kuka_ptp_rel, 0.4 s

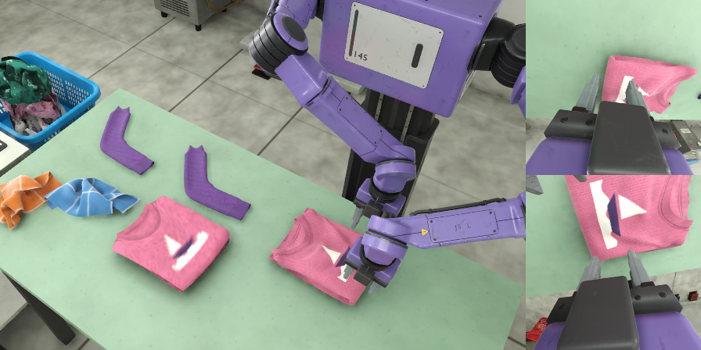R joints 101 -15 55 94 -68 -68 125, 346 108 891, 13 -6 -99, -1 -100 6, 51. L joints 71 45 87 99 -73 -86 78, 473 153 888, -7 -12 -99, -1 -99 12, 51. Torso joints 842. Base. Camera 1013 258 1835, -54 -36 -76, -55 84 0

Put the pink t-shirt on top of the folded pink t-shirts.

R: PTP_REL {A1 -10.36, A2 -5.22, A3 3.42, A4 -12.81, A5 0.01, A6 -11.18, A7 0.05}
L: PTP_REL {A1 -1.26, A2 -0.75, A3 -0.19, A4 -1.78, A5 -1.26, A6 1.40, A7 -1.38}
